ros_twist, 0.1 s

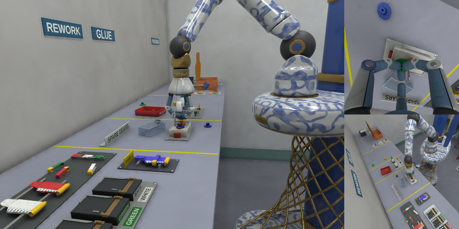R 463 -101 53, 1 0 -100, 68 74 0, 5, tips 0 -11 132, 9 5 132, -9 5 132. Base. Camera 746 699 282, -28 -93 -25, -95 30 -4

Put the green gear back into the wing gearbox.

twist: {linear: {x: 0.000, y: 0.000, z: -0.021}, angular: {x: 0.00, y: 0.00, z: 0.00}}
gripper: {position: 0.000}
thumb: {thumb_x: 0.000, thumb_y: 0.000, thumb_z: 0.000}
index: {index_x: 0.000, index_y: 0.000, index_z: 0.000}
middle: {middle_x: 0.000, middle_y: 0.000, middle_z: 0.000}
cmd_vel: {linear: {x: 0.000, y: 0.000}, angular: {z: 0.00}}
